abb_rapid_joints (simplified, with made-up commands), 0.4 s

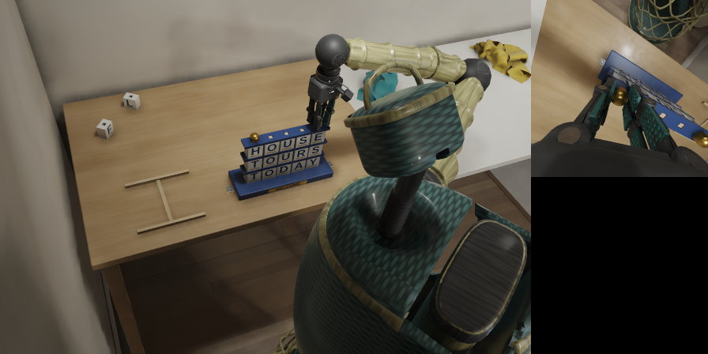R joints 119 86 87 138 -69 -105 -107, 425 -381 221, 0 1 -100, 31 95 1, 24. Torso joints 584. Base. Camera -58 623 1178, 36 -56 -75, -80 -60 6
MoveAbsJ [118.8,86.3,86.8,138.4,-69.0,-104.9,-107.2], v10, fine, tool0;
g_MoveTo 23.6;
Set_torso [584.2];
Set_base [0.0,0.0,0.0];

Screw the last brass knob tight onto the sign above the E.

MoveAbsJ [118.4,86.6,86.4,138.7,-69.7,-104.4,-107.5], v10, fine, tool0;
g_MoveTo 14.3;
